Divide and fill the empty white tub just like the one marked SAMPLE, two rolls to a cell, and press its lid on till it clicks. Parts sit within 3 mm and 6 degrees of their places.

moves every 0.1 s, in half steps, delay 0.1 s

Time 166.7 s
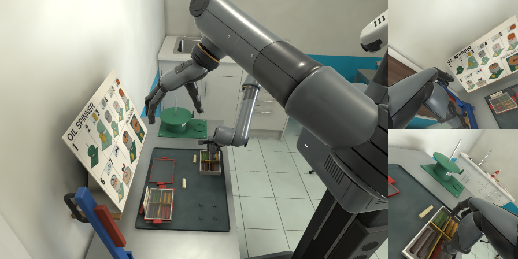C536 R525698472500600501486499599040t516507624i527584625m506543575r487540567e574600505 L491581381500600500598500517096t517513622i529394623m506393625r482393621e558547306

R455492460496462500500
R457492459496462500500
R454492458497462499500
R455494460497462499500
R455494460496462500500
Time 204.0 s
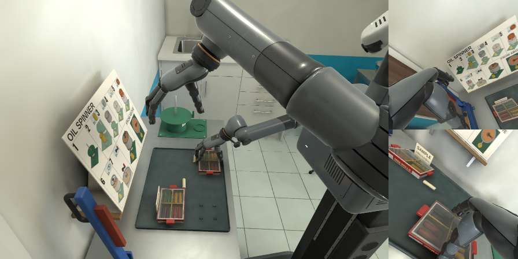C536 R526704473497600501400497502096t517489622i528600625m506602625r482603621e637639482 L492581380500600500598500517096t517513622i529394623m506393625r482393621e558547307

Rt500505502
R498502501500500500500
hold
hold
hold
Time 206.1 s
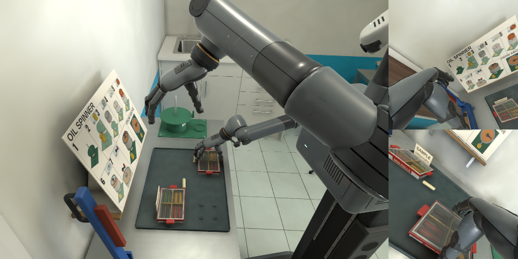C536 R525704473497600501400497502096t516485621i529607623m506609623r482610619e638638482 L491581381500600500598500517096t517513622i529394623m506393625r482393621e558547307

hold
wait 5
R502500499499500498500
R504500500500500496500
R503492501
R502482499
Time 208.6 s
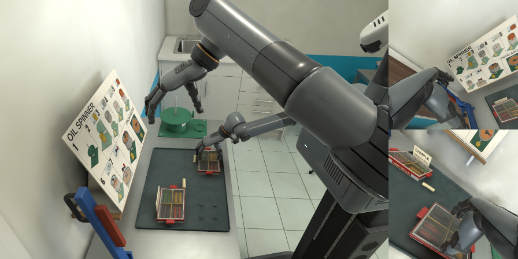C536 R526701473501600498400501504073t517503624i528592625m506594625r483593621e636637484 L491581381500600500598500517096t517513622i529394623m506393625r482393621e558547307

Rt500497500i500501500m500499500
hold
R497504499498498501500
R496508497
R497508499
R500506500
R500506500
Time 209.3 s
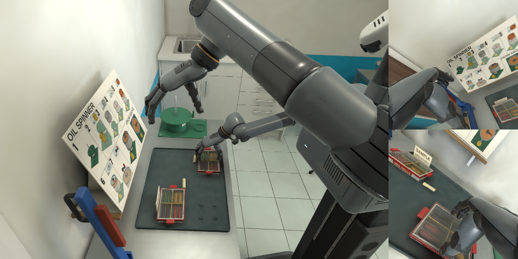C536 R525703473501600498400501503076t517501624i528593625m506593625r483593621e636637484 L491581381500600500598500517096t517513622i529394623m506393625r482393621e558547307

R500508500
R500510500
R500512500
R502514499
R503518501
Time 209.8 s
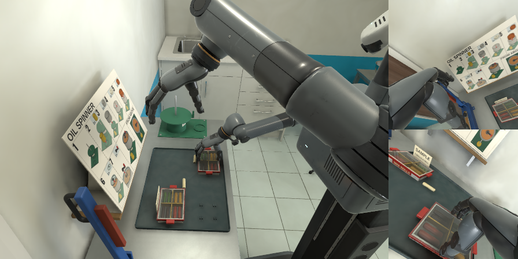C536 R525703473500600498400500503076t517500624i528593625m506592624r483593621e636638484 L492581380500600500598500517096t517513622i529394623m506393625r482393621e558547307

R503520501
R503522501m500502501
Rt501502500
Rm500503502
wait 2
R503524501t501503500m500504502
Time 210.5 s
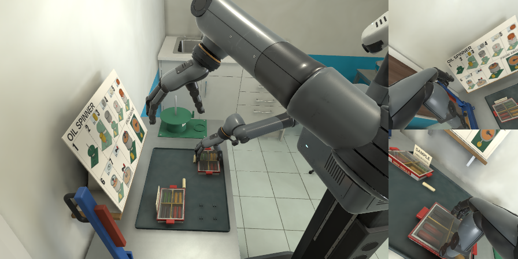C536 R525703472499600499400499503077t517499623i528593625m506591624r483593621e635638484 L492581380500600500598500517096t517513622i529394623m506393625r482393621e558547306

R503526501
R504530503t501504500m500505502
hold
R503530501
R503530501t501505501m500506502
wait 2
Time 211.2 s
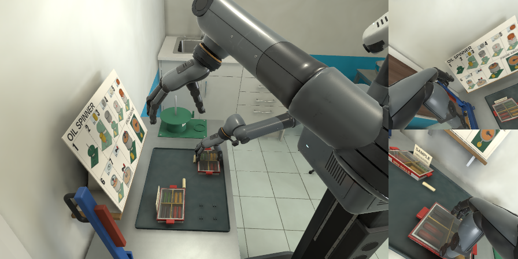C536 R525703472499600499400499503076t516499623i528593625m506592624r483593621e635639483 L492580380500600500598500517096t517513622i529394623m506393625r482393621e558547307

R503520501m500507502
R503510501t501506501
R501490502m500506501
R501468502t501500501i500503500m500509501r500503500
R499442503t500489500i501508500m500509499r499508500
R499428507t500483498i501509500m500509499r499513500
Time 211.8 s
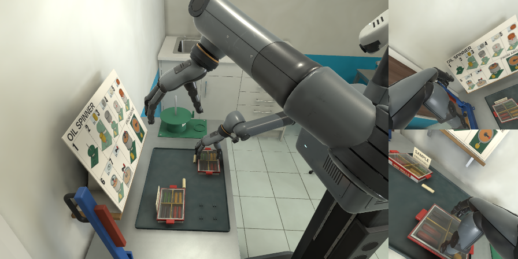C536 R525699473501600498400501503078t517503624i528594625m506600626r483595621e636637485 L491581381500600500598500517096t517513622i529394623m506393625r482393621e558547307

R493426526t500485497i501511498m500507498r499512499
R483428545
R477440557
R476452558
R479464547
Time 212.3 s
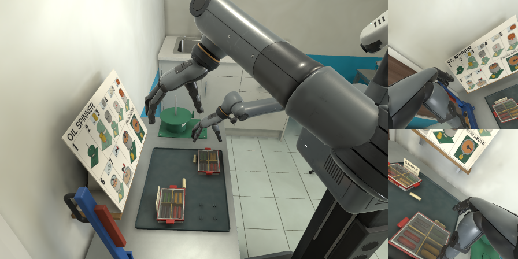C536 R521680483501600497400501503096t517486621i529607623m506608624r482608620e634627493 L491581381500600500598500517096t517513622i529394623m506393625r482393621e558547306

R486474534
R494486519
hold
hold
hold
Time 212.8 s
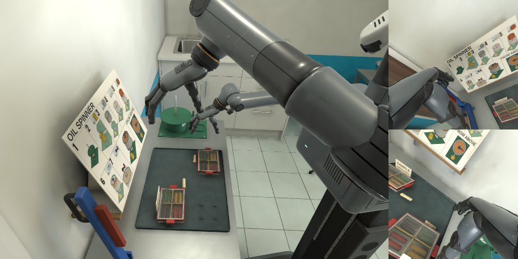C536 R518675489501600497400501503096t517486621i529607623m506609624r482608620e631624496 L491581380500600500598500517096t517513622i529394623m506393625r482393621e558547307

hold
hold
hold
hold
hold
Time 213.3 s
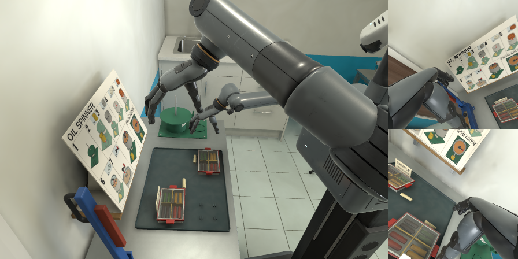C536 R518675489501600497400501503096t517486621i529607623m506609624r482608620e631624496 L491581381500600500598500517096t517513622i529394623m506393625r482393621e558547307

hold
hold
hold
hold
hold
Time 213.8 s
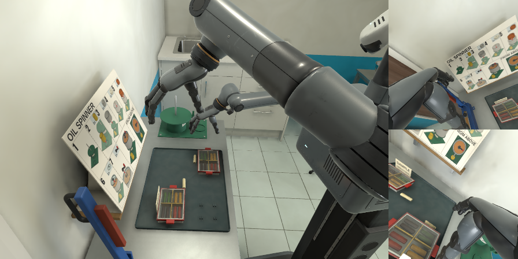C536 R518675489501600497400501503096t517486621i529607623m506609624r482608620e631624496 L491581381500600500598500517096t517513622i529394623m506393625r482393621e558547307

done
